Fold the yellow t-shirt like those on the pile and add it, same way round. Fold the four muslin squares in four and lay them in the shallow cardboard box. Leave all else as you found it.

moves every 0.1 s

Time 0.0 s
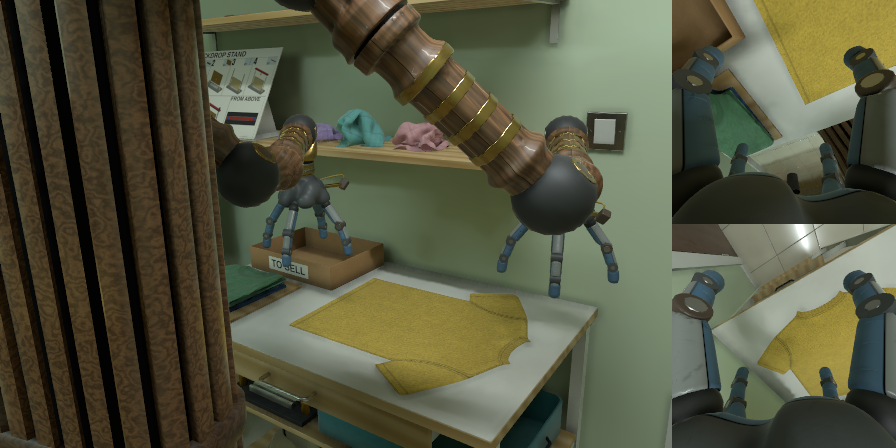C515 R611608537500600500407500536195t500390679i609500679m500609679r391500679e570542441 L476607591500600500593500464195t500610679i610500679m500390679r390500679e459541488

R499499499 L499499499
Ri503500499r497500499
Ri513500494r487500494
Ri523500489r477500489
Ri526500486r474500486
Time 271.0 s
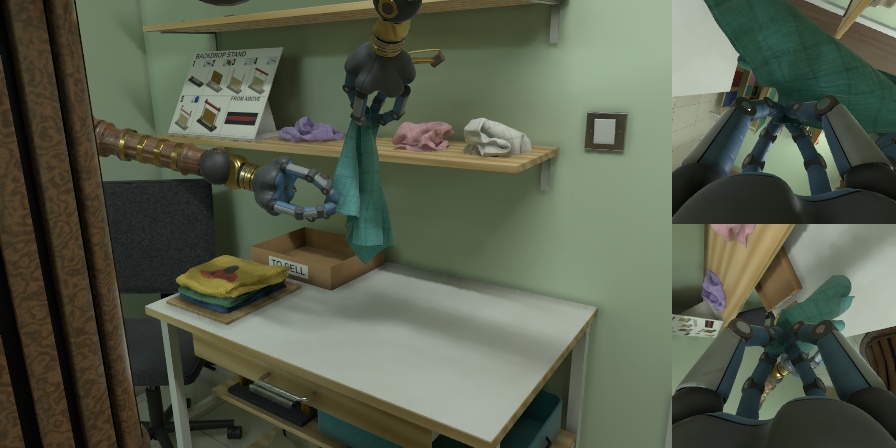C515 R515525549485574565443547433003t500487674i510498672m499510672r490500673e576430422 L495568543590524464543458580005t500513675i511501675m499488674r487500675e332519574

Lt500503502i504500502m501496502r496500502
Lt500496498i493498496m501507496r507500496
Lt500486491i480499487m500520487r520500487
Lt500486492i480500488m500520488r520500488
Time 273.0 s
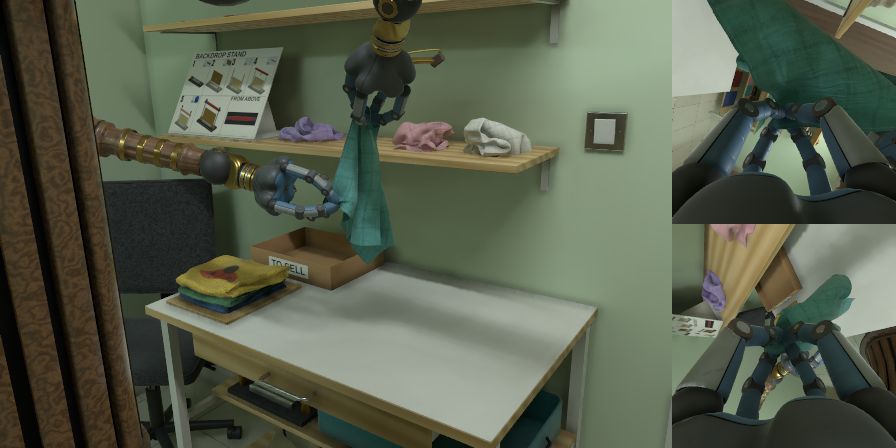C515 R515525549485574565443547433003t500487674i510498672m499510672r490500673e576430422 L495568543590524464543458580002t500511676i510501674m499490674r489499675e332520574

hold
hold
hold
hold
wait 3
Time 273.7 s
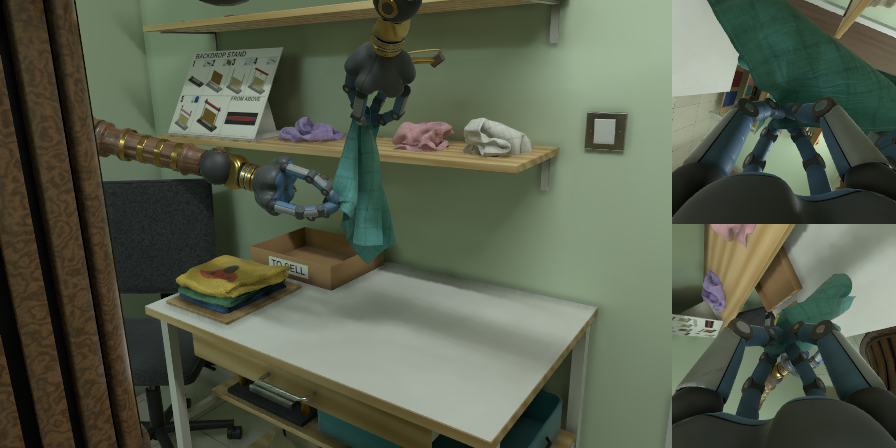C515 R515525549485574565443547433003t500487674i510498672m499510672r490500673e576430422 L495568543590524464543458580002t500511676i510501674m499490674r489499675e332520574

R501503496 L496498501502499501500
R503508492499500500500 L493496504505499503500
R505512489498499500500 L491493507508498506500
R506514487 L490491508509498507500
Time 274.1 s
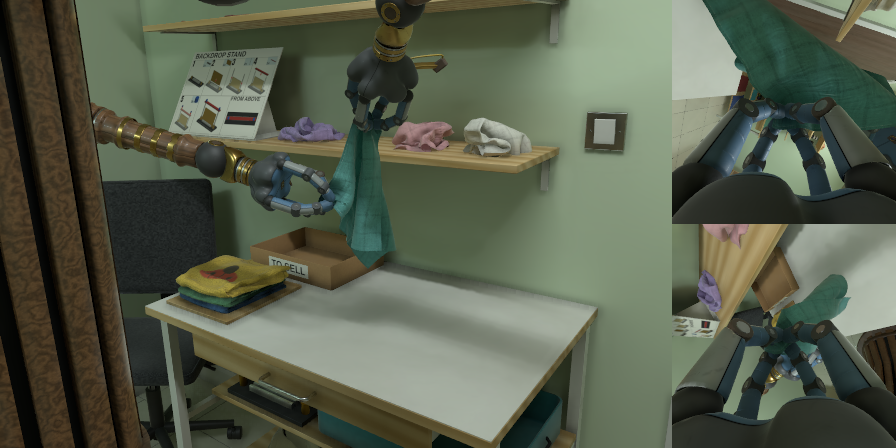C515 R517528547485575564443546432003t500487674i510498672m499510672r490500673e577431421 L492567545589531468544455578002t500511676i509501674m499490674r489499675e332508580

R507515487499499499500 L489491509510498508500
R507515487498499499500 L489491509510498508500i476499482
R506514487 L490492508510498508500
R505514488498500500500 L490493508510498508500m501525482e532434516
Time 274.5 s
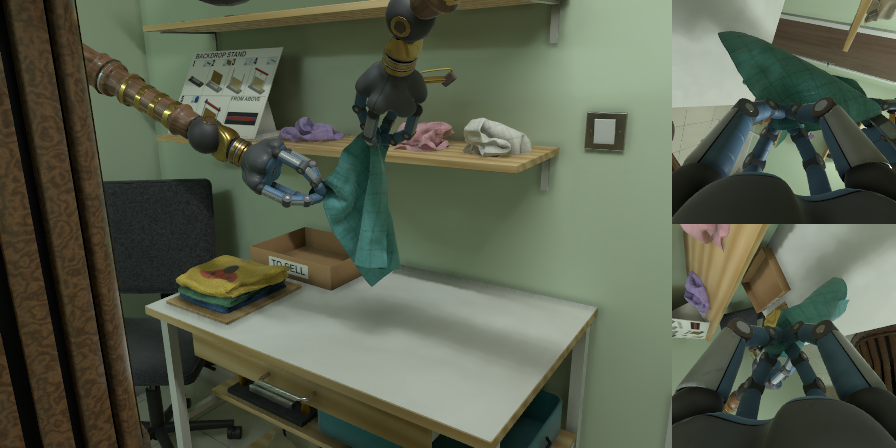C515 R520535542485577562444545430003t500487674i510498672m499510672r490500673e578434417 L487564550586546476547449572002t500511676i509501674m499490675r489499675e342477592

R504515489498499500500 L491494508511497508500e536437511
R503514490498499499500 L491495507511497508500e541437507
R503513491498498498500 L492497507511499508500e544443502
R502512492499496496500 L493498507511500508500e542451498
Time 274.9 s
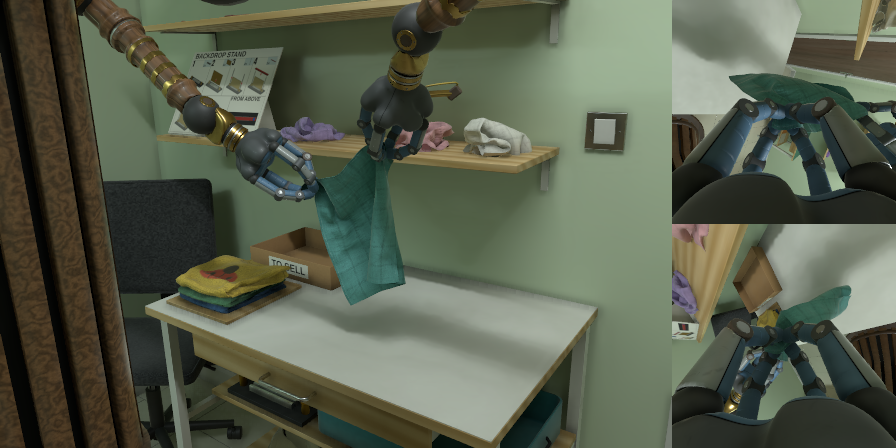C515 R522542537485579560446544428003t500487674i510498672m499510672r490500673e579436416 L483563554580559488552444565002t500511676i509501674m499490675r489499675e358450595

R500512493499495493500 L494498506511502507500e537456496
R499513493499493491500 L494498506511504506500e532465494
R500512494500492489500 L494499507512504506500e526471494
R500512494500492489500 L493499507512504506500e524475493
